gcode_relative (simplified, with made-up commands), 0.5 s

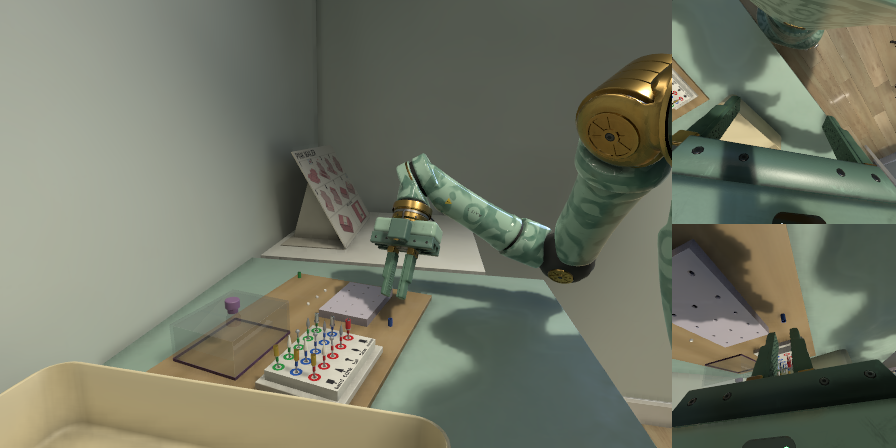R 267 -481 65, 44 34 -83, -57 82 3, 17. L 285 1 319, 0 0 -100, 0 100 0, 110. Base. Camera 611 65 335, -39 -89 -24, -92 40 0

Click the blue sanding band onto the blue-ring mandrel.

T1 G91 G1 X7.0 Y5.4 Z-1.5 A-7.0 B12.7 C-15.1 S17.1
